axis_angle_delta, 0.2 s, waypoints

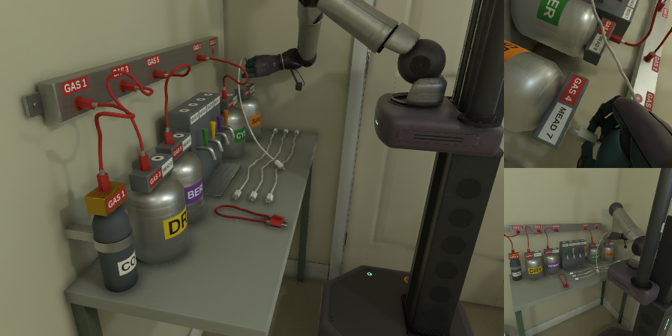R 619 -308 239, 86 -40 -30, 43 90 1, 3, tips 17 33 106, 18 59 108, 6 45 63, -10 43 56, -22 42 51. Base. Camera 250 1084 508, 22 -88 -41, -97 -24 0

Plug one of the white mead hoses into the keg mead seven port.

position: -0.1 -0.1 -0.5; rotation: 0.96 0.23 -0.12 0.1; gripper: 0.0; thumb: 0.2 1.0 -0.5; index: 0.2 -1.1 -0.5; middle: 0.0 0.0 0.0; ring: 0.0 0.0 0.0; little: 0.1 -0.1 0.1
base: 0.0 0.0 0.0
